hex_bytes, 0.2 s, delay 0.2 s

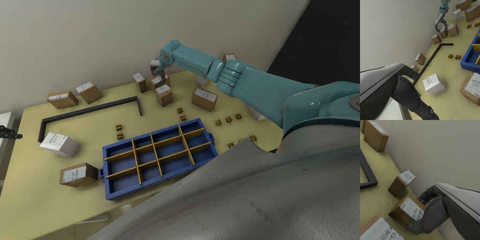R -108 531 588, 0 100 0, -62 0 78, 55, tips 15 13 124, 21 84 126, 4 82 125. L -482 388 128, 0 100 0, 2 0 -100, 96, tips 15 12 123, 21 -106 124, 4 -106 125. Base. Head -31 58. Camera 603, 0 85 53, 100 0 0

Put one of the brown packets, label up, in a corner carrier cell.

8017FF8068008008008C680080E8008007DC8008077FC801800800800800800800000800800800800800800800800800800800800800800
